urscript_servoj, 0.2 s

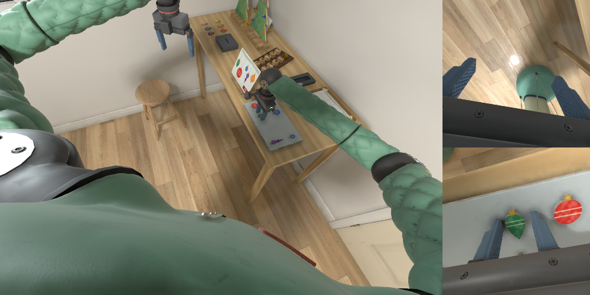R joints 53 18 -72 92 55 -94 -66, 736 69 28, 0 0 -100, 74 67 0, 40. L joints 65 69 -61 115 84 -98 43, 676 433 308, 0 0 -100, 0 -100 0, 110. Torso joints 799. Base. Head 22 60. Camera 126 31 721, 46 19 -87, 38 -93 0
servoj([0.9298, 0.3209, -1.2615, 1.5973, 0.9626, -1.6449, -1.1517]) # right
rq_move(161) # right
servoj([1.1424, 1.2128, -1.0701, 2.0061, 1.4714, -1.7153, 0.7478]) # left
rq_move(0) # left
set_torso([0.799])
set_base([0.000, 0.000, 0.0000])
set_head([0.3855, 1.0461])

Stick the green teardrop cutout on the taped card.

servoj([0.9293, 0.3205, -1.2622, 1.5954, 0.9606, -1.6424, -1.1527]) # right
set_head([0.3836, 1.0448])
